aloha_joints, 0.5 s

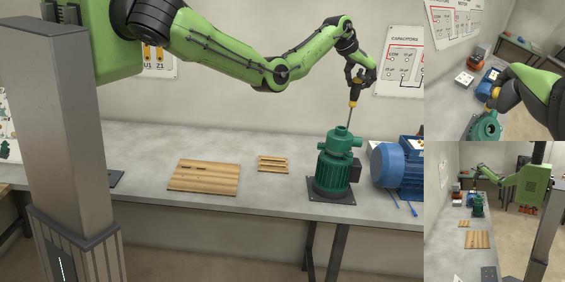R joints 52 26 61 -80 46, 695 -448 384, 20 12 -97, 53 -85 0, 19, tips 15 30 123, 22 61 124, 4 67 124, -10 43 55. Torso joints 924. Base. Camera -530 -760 767, 72 52 -46, 60 -80 2
[0.916, 0.454, 1.059, -1.389, 0.806, 0.20, 0.015, 0.030, 0.123, 0.022, 0.061, 0.124, 0.004, 0.067, 0.124, -0.010, 0.043, 0.055, 0.924, 0.000, 0.000, 0.000]

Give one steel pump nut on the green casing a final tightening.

[0.912, 0.459, 1.065, -1.401, 0.824, 0.04, 0.029, 0.060, 0.110, 0.021, 0.050, 0.119, 0.005, 0.050, 0.119, -0.010, 0.042, 0.056, 0.923, 0.000, 0.000, 0.000]
